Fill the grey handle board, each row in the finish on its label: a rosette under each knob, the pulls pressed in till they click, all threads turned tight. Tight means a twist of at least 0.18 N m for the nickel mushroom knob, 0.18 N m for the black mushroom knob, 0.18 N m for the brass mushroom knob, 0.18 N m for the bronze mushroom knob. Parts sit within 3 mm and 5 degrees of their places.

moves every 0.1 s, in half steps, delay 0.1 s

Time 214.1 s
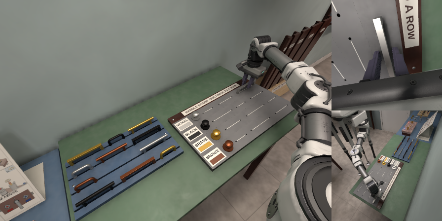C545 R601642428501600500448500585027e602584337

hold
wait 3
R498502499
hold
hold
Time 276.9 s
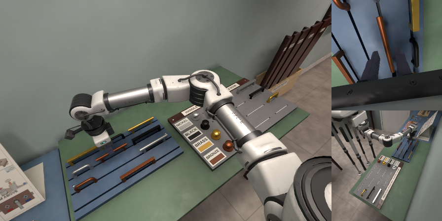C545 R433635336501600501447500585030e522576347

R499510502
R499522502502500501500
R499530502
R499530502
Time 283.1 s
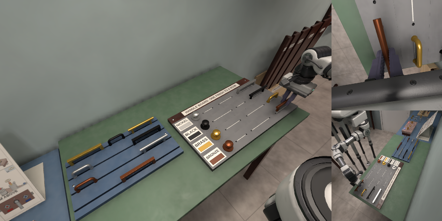C545 R629637386500600502448498585011e636585294

R503508499501500503500
R504510500
R502510501
R500510500
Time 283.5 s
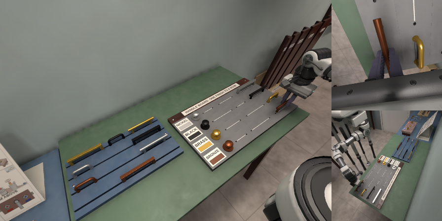C545 R630639386499600502448497585011e636586294

R500510500
R500510500
R500510500
R500510500
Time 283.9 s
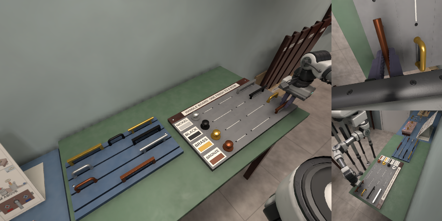C545 R630642386499600502448497585011e636587294

R500510500
R500512500
R500518500
R500522500
R500526500
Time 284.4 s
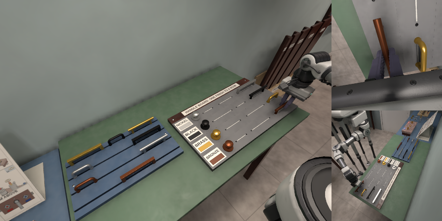C545 R630642386499600503448497585011e636588294

R500500500
hold
hold
hold
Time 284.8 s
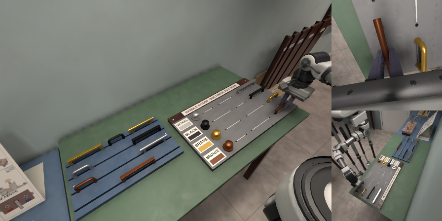C545 R629643386499600503448497585011e636588294

hold
hold
hold
R500498500500500500516
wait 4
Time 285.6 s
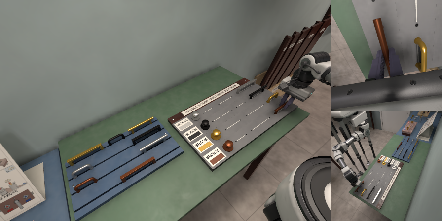C545 R629643386499600503448497585011e636588294

hold
hold
hold
R500484500
R495466497500500500503
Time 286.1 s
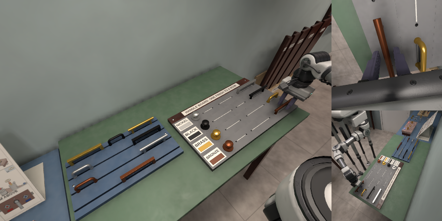C545 R629642386499600503448497585027e636588294

R469456490
R440458482
R416472474498500499500
R404486472
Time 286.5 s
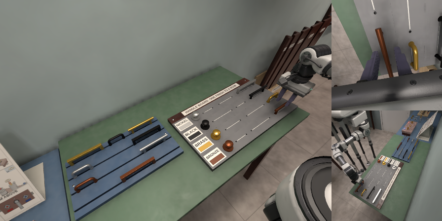C545 R623634384499600503448497585030e637584293

R398496471
R398500471
R400500470e493504517
R400500470
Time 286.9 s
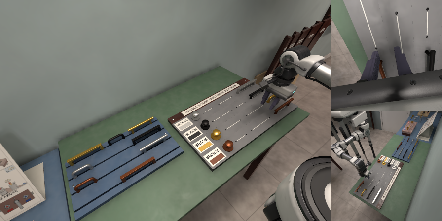C545 R601632378499600502448497585030e636583294

R398500471498500499500
R398500471
R398502471
R400500470e479506543
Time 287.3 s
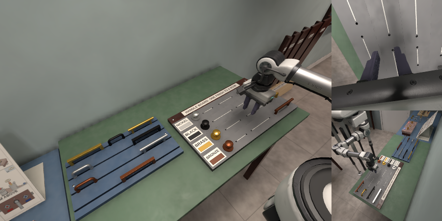C545 R579632372500600502448498585030e634582300

R400500470e474506550
R400500472e467504553
R400500472
R400500472
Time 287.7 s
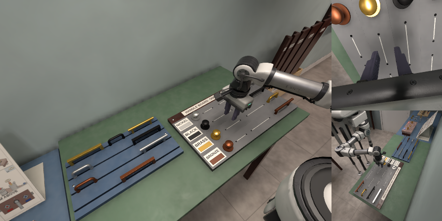C545 R556632366500600502448498585030e628583310

R400502470
R400500472498500499500
R398500471
R398500471
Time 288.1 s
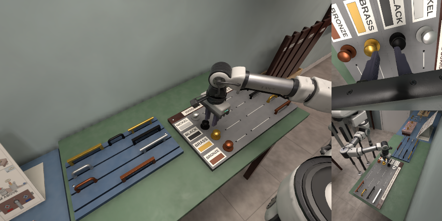C545 R534632360500600502448499585030e617581324

R400500472e425500560
R400500472e420502557
R400500472499498502500e416500553
R398500471e411496548
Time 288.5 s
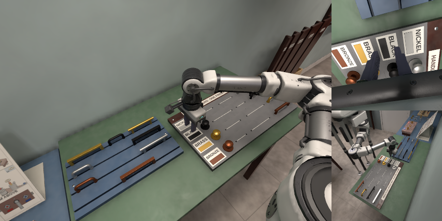C545 R512632354500600501448499585030e601580338

R398500471e402494543
R400500470498500499500e401500538
R406502473
R416506476
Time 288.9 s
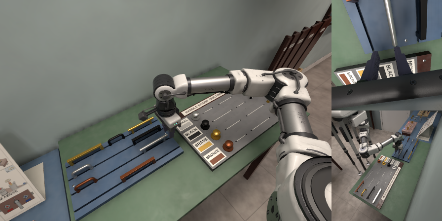C545 R490632348500600501447500585030e580579348

R441512483
R468516492
R488512498
hold
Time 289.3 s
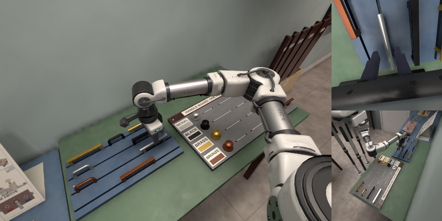C545 R476635345501600501447500585030e566580351

hold
hold
R500510500
R500522500
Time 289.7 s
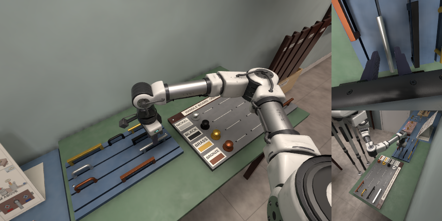C545 R476636345500600501447500585030e566580351

R500530500
R500530500
R500524500
R500516500
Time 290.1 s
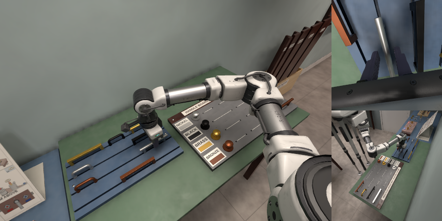C545 R476642344500600501447500585030e566583351

R500508500
hold
hold
R500500500500500500470
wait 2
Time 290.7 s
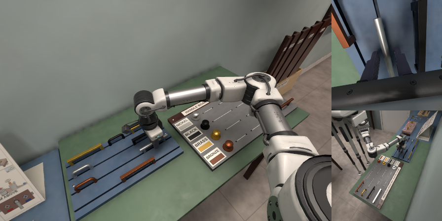C545 R476643345500600501447500585030e566584351

hold
hold
hold
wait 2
R500486500
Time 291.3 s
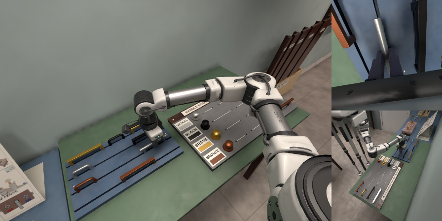C545 R476643345500600501447500585011e566584351

R502470501
R509448505
R519432512
R541432529
